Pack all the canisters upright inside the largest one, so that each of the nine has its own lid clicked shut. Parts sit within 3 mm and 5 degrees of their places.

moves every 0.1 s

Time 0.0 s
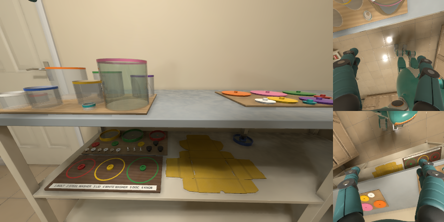C519 R530454270500600501404500528126t500425646i512574647m488574647e599411246 L453463314500600500596500471126t500575645i512426647m488426647e391426279 E517520

hold
R500496499e500506508 L500495499e499503503
R499487497501500499500e499511518 L499485498501500500500e499503507
R498478497502500500500e496509520 L499477498502500500500e500499507
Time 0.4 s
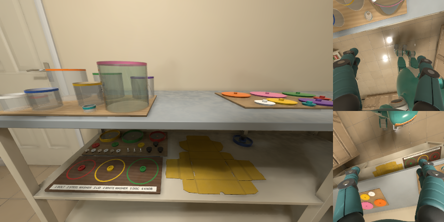C519 R530453269501600502404500528126t500425646i512574647m488574647e599416249 L453462313500600501596501471126t500575645i512426647m488426647e391430280 E517520

R499475498e494505515 L499474498e502496507
R500480499e493506511 L500479499e504499509
R501488502499500500500e493507507 L501489502499500500500e506502508
R501498505498500500500e494513508 L501501505498500500500e505507508
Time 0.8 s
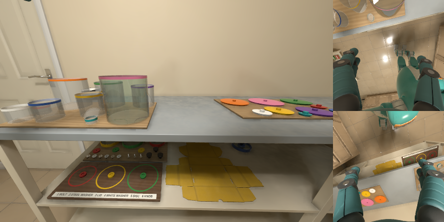C519 R529457268500600503404500528126t500425646i512574647m488574647e596430253 L453465312500600502596500471126t500575645i512426647m488426647e392441282 E517520

R501505505e497513507 L501507504e503507506
R501506503498500500500 L501506502498500501500
L500498500
hold
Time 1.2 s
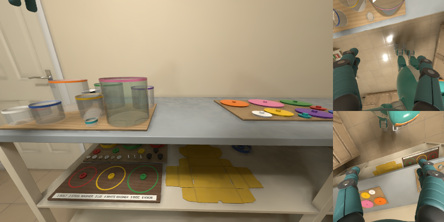C519 R530459269500600500404500528126t500425646i512574647m488574647e595434254 L453468313499600499596500471126t500575645i512426647m488426647e393444284 E517520

hold
hold
R499500502501501501500
R498501504502503503500
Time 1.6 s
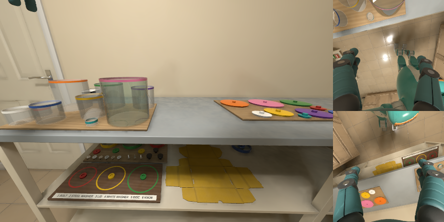C519 R530459270499600501404499529126t500425646i512574647m488574647e595434254 L453468313499600500596500471126t500575645i512426647m488426647e393444284 E517520

R496502505503505504500
R495502507503507505500
R494502509504509507500
R493502512505510508500e509501495
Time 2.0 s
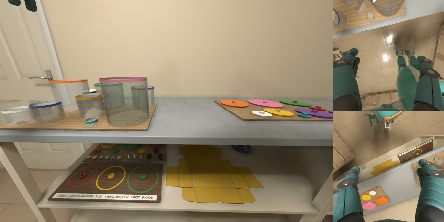C519 R527460273491599507409489539126t500425646i512574647m488574647e597436254 L453468313499600500596500471126t500575645i512426647m488426647e393444284 E517520

R493502514506511510500e509500494
R492502516507512511500e510502494
R492500518507513513500e512504493
R491499521508514514500e513504492
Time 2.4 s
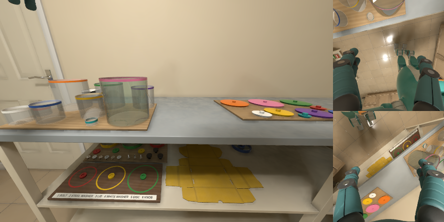C519 R523460281476595520421469553126t500425646i512574647m488574647e601436251 L453468313499600500596500471126t500575645i512426647m488426647e393443284 E517520

R492498523508515516500e513505492
R492495524509515517500e515506491
R493492525509515519500e515506490
R494490525509515520500e516506488
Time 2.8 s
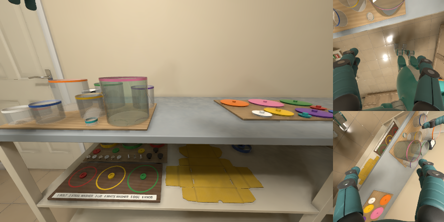C519 R519458292459583539446444563126t500425646i512574647m488574647e607438248 L453467313499600500596500471126t500575645i512426647m488426647e393443284 E517520

R496488524509514521500e516507487
R497484522510512523500e516507486
R498481520510511524500e518508485
R499479518510509524500e518508484
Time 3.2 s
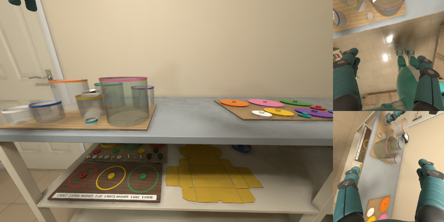C519 R518450302444559558481423560126t500425646i512574647m488574647e614441242 L453468313499600500596500471126t500575645i512426647m488426647e393443284 E517520

R500476513510507525500e516507483
R501474508509505526500e517507481
R502474503509501525500e517507480
R503472497510498524500e515507480
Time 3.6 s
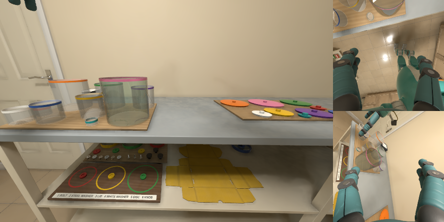C519 R518438305430527567514414549126t500425646i512574647m488574647e621444234 L453468313499600500596500471126t500575645i512426647m488426647e393443284 E517520

R504471492510496523500e514506479
R504472487511493521500e513504479
R504472483513490518500e511503480
R506474479515488514500e510504481
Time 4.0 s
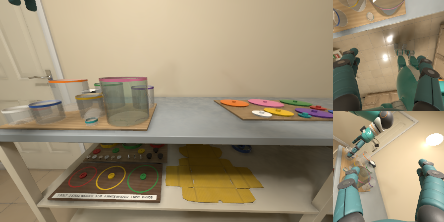C519 R519425299420494560534414537126t500425646i512574647m488574647e627446225 L453468313499600500596500471126t500575645i512426647m488426647e393444284 E517520

R506474476518486509500
R507481475520485503500e506499484
R508486475523486498500e505499486
R508496477523487492500e503497488
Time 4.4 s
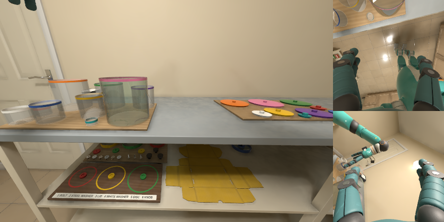C519 R522417288410477537530406516126t500425646i512574647m488574647e629446218 L453468313499600500596500471126t500575645i512426647m488426647e393443284 E517520

R509506482522488487500e502497491
R510515485522489483500e501495492
R513524489520490479500e501496493
R517531493517492477500e500496494
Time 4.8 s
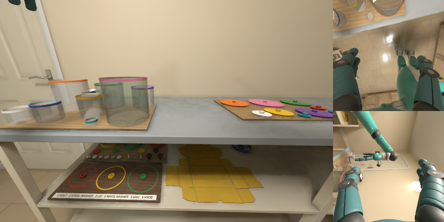C519 R527425281402494518504401489126t500425646i512574647m488574647e630444214 L453468313499600500596500471126t500575645i512426647m488426647e393443284 E517520

R521537497514493475500e500494493
R526542500511494473500e500495494
R532544503508496472500e500496494
R538544504506498471500e501498493
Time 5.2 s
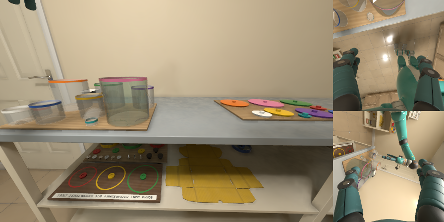C519 R538442281404526513472408474126t500425646i512574647m488574647e630442211 L453467313499600500596500471126t500575645i512426647m488426647e393443284 E517520

R544545505503499471500e500497495
R550543506501500471500
R553539505499502472500
R556537504497504472500
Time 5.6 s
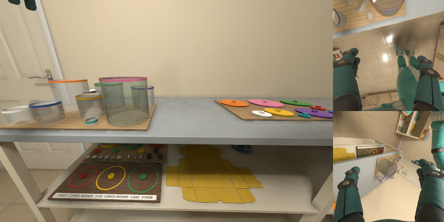C519 R559461284423562514436428473126t500425646i512574647m488574647e631441208 L453468313499600500596500471126t500575645i512426647m488426647e393443284 E517520

R557531502496505473500
R558526500495506475500
R558521497494507476500
R555517495493507478500
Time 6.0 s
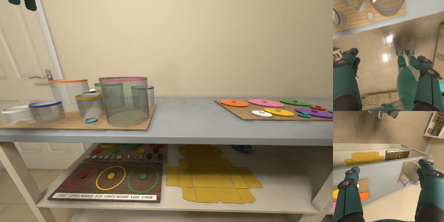C519 R584474284452587514412454484126t500425646i512574647m488574647e631441206 L453468313499600500596500471126t500575645i512426647m488426647e393443284 E517520

R552513493493507480500
R548510492493507482500
R544507491494508484500
R538504490494507486500
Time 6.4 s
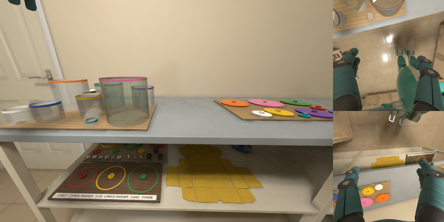C519 R606479280478597509402478498126t500425646i512574647m488574647e631440204 L453468313499600500596500471126t500575645i512426647m488426647e393443284 E517520

R534502490494507487500
R529501491495506489500
R524500492496505491500
R519500493497504493500
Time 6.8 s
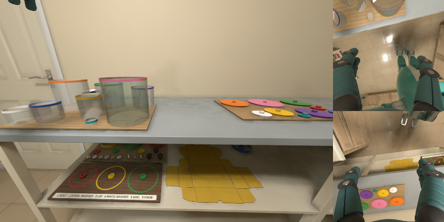C519 R621479276496600502400496509126t500425646i512574647m488574647e631440203 L453468313499600500596500471126t500575645i512426647m488426647e393443284 E517520

R514500495498503495500
R509500497498502497500
R503500499499501498500
R500500500
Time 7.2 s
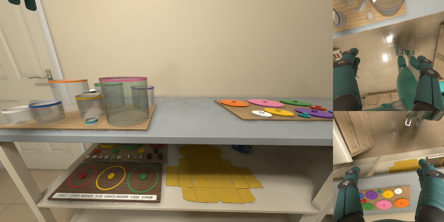C519 R624479275500600500401500511126t500425646i512574647m488574647e631440203 L453468313499600500596500471126t500575645i512426647m488426647e393443284 E517520

hold
hold
Rt500508500i500492500m500492500 L500500500500499500500
R500500500t500512500i500488500m500488500 L501499500500497500500e499495497
Rt500511500i500489500m500489500 L501498500500495500500e499493496
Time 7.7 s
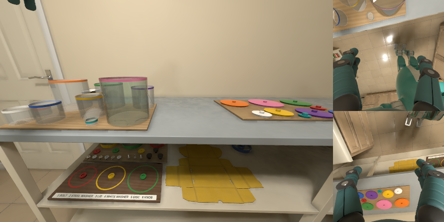C519 R624479275500600500401500511117t500432646i512566647m488566647e631440203 L453468313499600500596500473126t500575645i512426647m488426647e393442284 E517520

Rt500509499i500490499m500490499 L501496500500492500500e501492497
Rt500507500i500489500m500489500 L502495500500489500500e501492497
Rt500506500i500489500m500489500 L503495500500487499500e501490496
Rt500506500i500488500m500488500 L503494500500485499500e502489496
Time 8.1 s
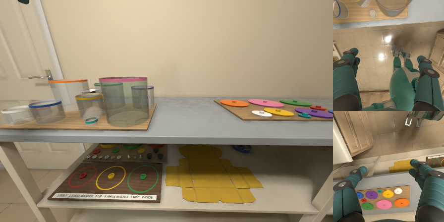C519 R624479275500600500401500511094t500442646i512553647m488553647e631440203 L454466313500600500599500488126t500575645i512426647m488426647e394439282 E517520

Rt500507500i500489500m500489500 L503493499500483500500e502489496
Rt500507500i500489500m500489500 L504491499500481500500e504490498
Rt500508500i500488500m500488500 L504492500500480500500e505492500
Rt500508500i500488500m500488500 L504491500500479500500e504490498
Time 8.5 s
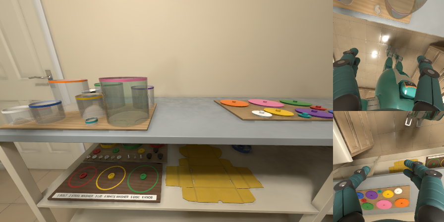C519 R624479275500600500401500511073t500450646i512540647m488540647e631440203 L455462313500600500599500516126t500575645i512426647m488426647e395435281 E517520

Rt500509500i500488500m500488500 L504491500500477500500e504489498
Rt500509500i500488500m500488500 L505490499500476500500e505491499
Rt500509500i500488500m500488500 L505491500500476500500e505493501
Rt500512500i500493500m500493500 L504490500500477500500
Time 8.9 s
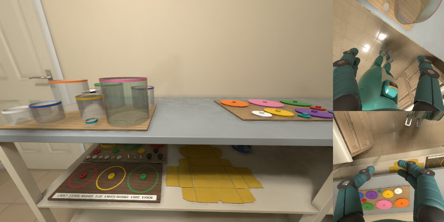C519 R624479275500600500401500511049t500461646i512526647m488526647e631440203 L457458313500600500587500549126t500575645i512426647m488426647e397431280 E517520

Rt500512500i500494500m500494500 L504491500500477500500
Rt500512500i500496500m500496500e501500500 L504491500500478500500e505489496
Rt500506500i500499500m500498500 L504491499500479500500e505488495
Rt500508498i500492498m500492498 L504491499500480500500e505492498
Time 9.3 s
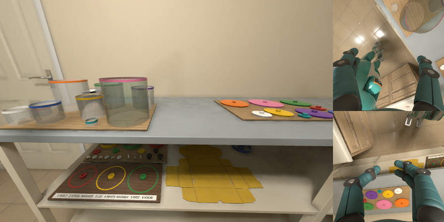C519 R624479275500600500401500511030t500474646i512521647m488521647e631440203 L459454313500600500567500575126t500575645i512426647m488426647e399427279 E517520

Rt500504500i500499500m500499500 L503493500500482500500e505496501
Rt500508498i500495499m500495499 L503492500501484500500e504493498
Rt500515495i500490497m500490497 L503495500500486500500
Rt500501500i500502500m500502500 L502495500500489500500
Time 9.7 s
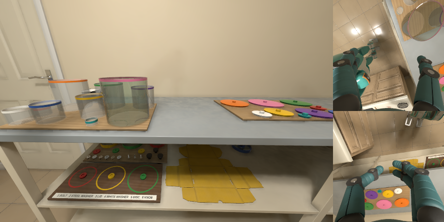C519 R624479275500600500401500511015t500483644i512515646m488515646e631440203 L460451313500600500546500589126t500575645i512426647m488426647e401425279 E517520

L502497500500491500500
Rt500493503i500507502 L501497500500494500500
L501499500500497500500
hold
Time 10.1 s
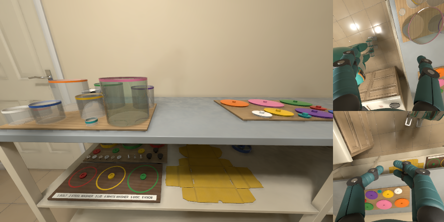C519 R624479275500600500401500511022t500480645i512519646m488519646e631440203 L461450313500600500537500593126t500575645i512426647m488426647e402424279 E517520

L500500500
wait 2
E508495
E527481
E547466
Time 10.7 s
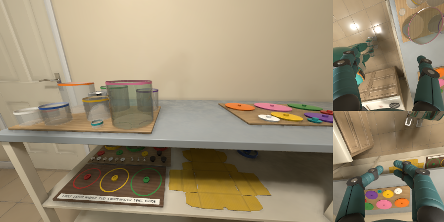C517 R627480268500600500401500517022t500480645i512519647m488519646e629441196 L466451315500600500543500591126t500575645i512426647m488426647e405425285 E520517

E554460
E542470
hold
L500500500500499500500
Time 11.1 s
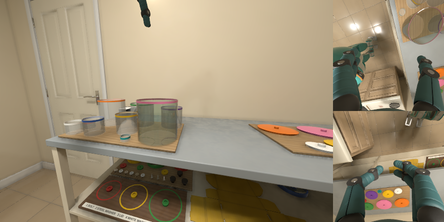C510 R632483247500600500406500534022t500480645i512519647m488519646e623444175 L481454321500600500557500582126t500575645i512426647m488426647e417428301 E530510

hold
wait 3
E499500
E486500
E460500
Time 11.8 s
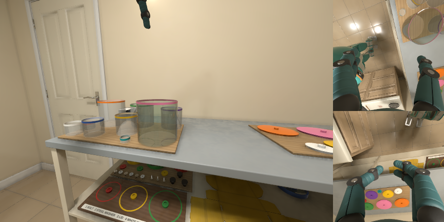C509 R632483249500600500405500531022t500480645i512519647m488519646e624444178 L479454320500600500555500584126t500575645i512426647m488426647e415428299 E528510

E427500
E395500
E371500
E357500
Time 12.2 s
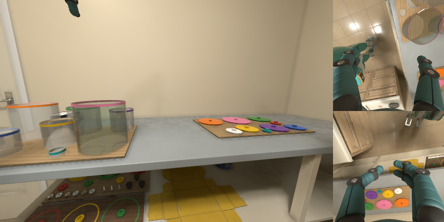C509 R609483301500600500401500488022t500480645i512519647m488519646e633444233 L442454300500600500513500599126t500575645i512426647m488426647e392428254 E503510

E355500
E366500
E389500
E421500
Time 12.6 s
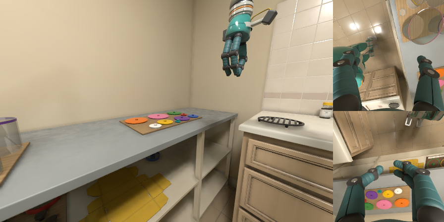C509 R559483343500600500419500441022t500480645i512519647m488519646e613444295 L414454260500600500463500593126t500575645i512426647m488426647e394428195 E474510

hold
hold
hold
hold
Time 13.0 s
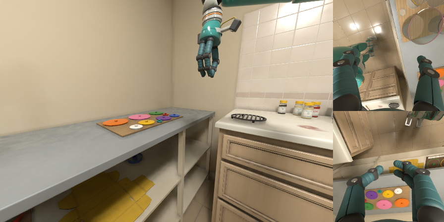C509 R541483350500600500429500429022t500480645i512519647m488519646e601444311 L410454245500600500449500586126t500575645i512426647m488426647e400428178 E465510

hold
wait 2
R506505502
R513511505499501500500
R522519508499502500500
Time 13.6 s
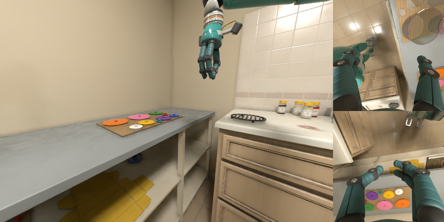C509 R543485351500600500429500429022t500480645i512519647m488519646e603445310 L410454245500600500449500586126t500575645i512426647m488426647e400428178 E465510

R530527511500503501500
R538534513500504501500
R542538514499504500500
R543540515499504500500
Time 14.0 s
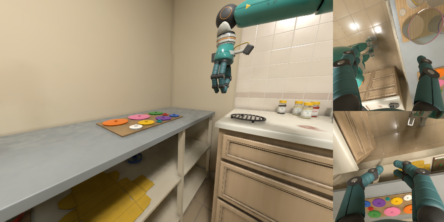C509 R558499356499600499426499433022t500480645i512519647m488519646e612449306 L410454245500600500449500586126t500575645i512426647m488426647e400428178 E465510

R541541515500504501500
R540541514500504501500
R537539512500503500500
R531534510500503500500
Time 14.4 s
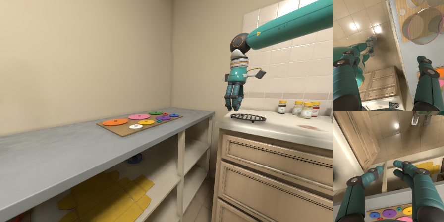C509 R576517363498600498422498437022t500480645i512519647m488519646e618452302 L410454245500600500449500586126t500575645i512426647m488426647e400428178 E465510

R524527509
R517519506501502500500
R511512504
R506506502
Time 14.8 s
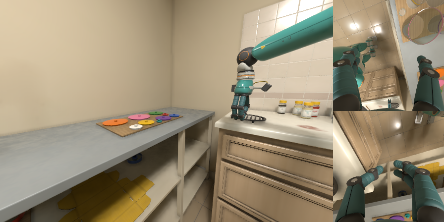C509 R584526365498600499420498440022t500480645i512519647m488519646e619454301 L410454245500600500449500586126t500575645i512426647m488426647e400428178 E465510

hold
hold
hold
B503499503
B510494511
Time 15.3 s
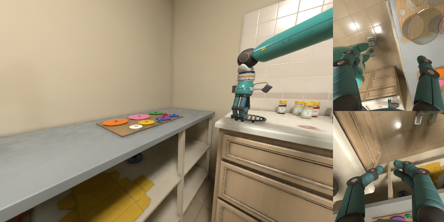C509 R584526366498600499420498440022t500480645i512519647m488519646e618454302 L410454245500600500449500586126t500575645i512426647m488426647e400428179 E465510

B520488522
B532483533
B542478542
B549474550
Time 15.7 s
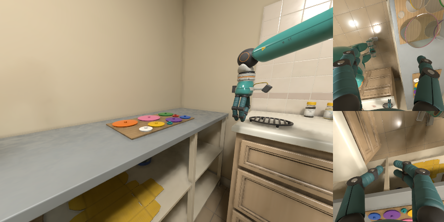C509 R584526366498600499420498440022t500480645i512519647m488519646e618454302 L410454245499600500449499586126t500575645i512426647m488426647e399428179 E465510

B554472556
B557471559
B557471559
B555471557
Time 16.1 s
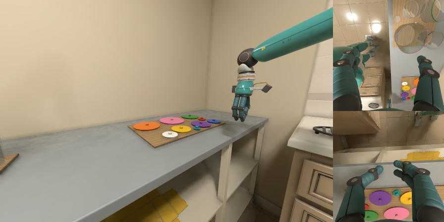C509 R584526366498600499420498440022t500480645i512519647m488519646e616454307 L410454245499600500449499586126t500575645i512426647m488426647e400428179 E465510

B551473553
B545477547
B536481538
B526486528
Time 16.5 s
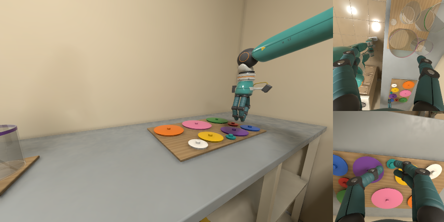C509 R584527366498600499420498440022t500480645i512519647m488519646e619454301 L410454245500600500449500586126t500575645i512426647m488426647e400428178 E465510

B516491517
R501498497500500500500
hold
hold
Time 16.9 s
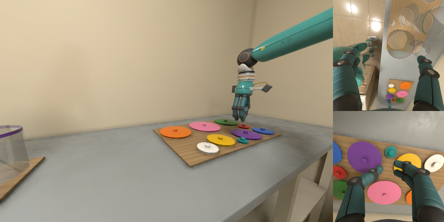C509 R584526366499600498420498440022t500480645i512519647m488519646e618454301 L410454245500600500449500586126t500575645i512426647m488426647e400428178 E465510

hold
hold
hold
hold
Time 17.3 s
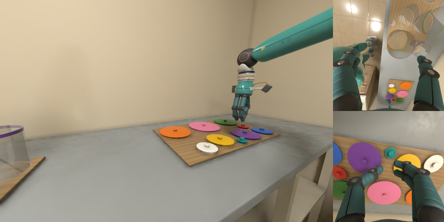C509 R584526366499600498420498440022t500480645i512519647m488519646e619454301 L410454245500600500449500586126t500575645i512426647m488426647e400428178 E465510

hold
R500509497
R500519494
R501529492
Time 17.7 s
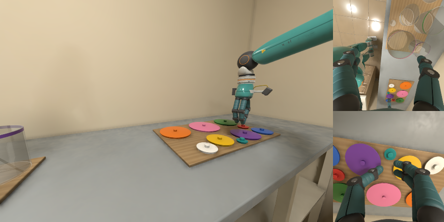C509 R584530364499600498420498440022t500480645i512519647m488519646e619454301 L410454245500600500449500586126t500575645i512426647m488426647e400428178 E465510

R501533493
R501529495
R500519498
R500509500
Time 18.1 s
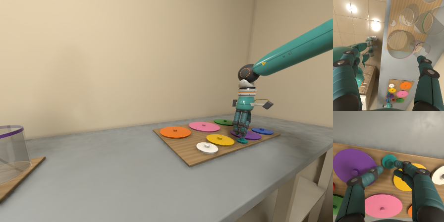C509 R584542362499600498420498440022t500480645i512519647m488519646e618456302 L410454245500600500449500586126t500575645i512426647m488426647e400428178 E465510

R500503500
hold
hold
R500500500
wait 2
R500501499
R500503498501500500500
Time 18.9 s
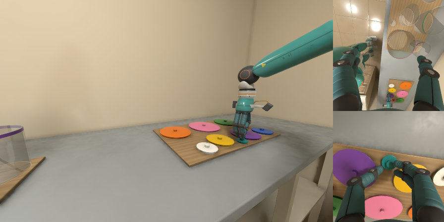C509 R584543362498600499420498440022t500480645i512519647m488519646e618456303 L410454245500600500449500586126t500575645i512426647m488426647e400428178 E465510

R500504498
R501505499
R500506500
R500506500
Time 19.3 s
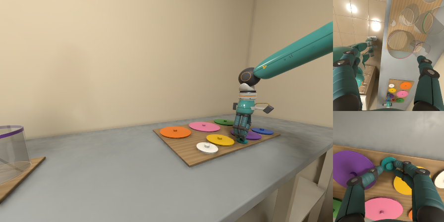C509 R584545362498600499420498440022t500480645i512519647m488519646e619457303 L410454245500600500449500586126t500575645i512426647m488426647e400428178 E465510

R500506500
R500504500
R500502500
hold
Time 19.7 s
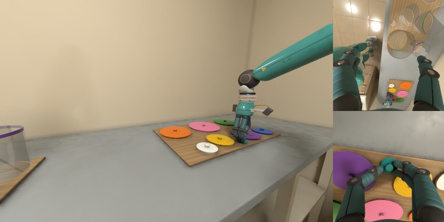C509 R584546362498600499420498440022t500480645i512519647m488519646e618457303 L410454245500600500449500586126t500575645i512426647m488426647e400428178 E465510

hold
Rt500505500i500495500m500496500
hold
Rt500505500
Rt500499500i500495500m500496500
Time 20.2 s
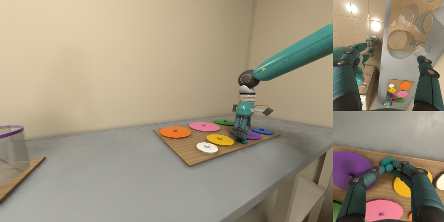C509 R584546362498600499420498440016t500483646i512516646m488516646e618457303 L410454245500600500449500586126t500575645i512426647m488426647e400428178 E465510

Ri500500501m500496500
Ri500501500
Rm500496500
Rm500496500
